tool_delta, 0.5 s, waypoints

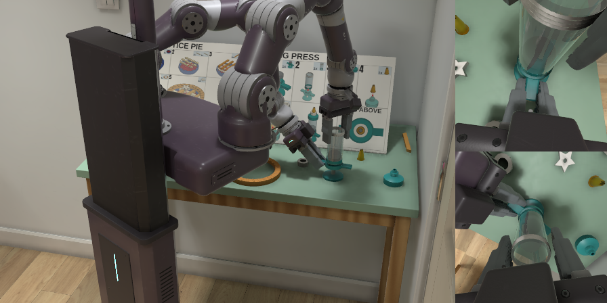R 288 747 1488, -1 100 -1, 87 1 49, 54. L 247 838 1502, 63 74 -25, -37 0 -93, 17. Base. Camera 1679, -1 47 88, 100 2 0

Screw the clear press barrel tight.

R500500500499500400487 L499500500500500500483 B500500500
